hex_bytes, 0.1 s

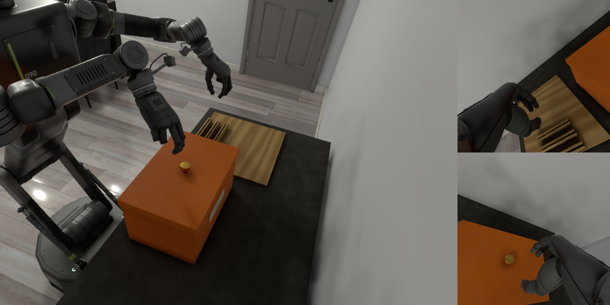R -113 512 593, 3 100 -1, 72 -2 -69, 60, tips 15 10 125, 23 84 126, 6 84 126, -10 40 65, -21 38 57. L 9 554 930, 0 100 0, -94 0 35, 18, tips 13 -30 124, 22 -63 125, 4 -64 125, -9 -40 59, -21 -38 54. Base. Camera 826, 6 67 74, 100 -9 0

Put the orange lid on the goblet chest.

75E79978F8008008005FF800800800800800800800800800800800800800800800800800800800800800D04800800800800800800800800800800800800800800800800800800
